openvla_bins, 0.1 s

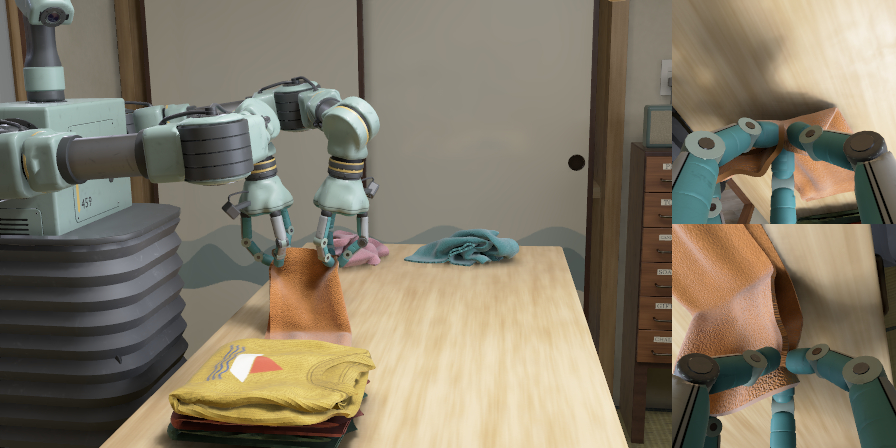R -106 62 1423, 15 96 24, -44 -15 89, 5, tips 0 -11 143, 8 5 143, -9 4 143. L -3 61 1416, -12 96 27, 98 15 -10, 6, tips 0 11 145, 10 -5 144, -9 -6 144. Base. Camera 1290, -3 -98 -20

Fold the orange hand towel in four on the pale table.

128 128 128 128 128 128 10 128 128 128 128 128 128 128 128 128 128 129 128 128 128 128 0 128 128 128 128 128 128 128 128 128 128 128 128
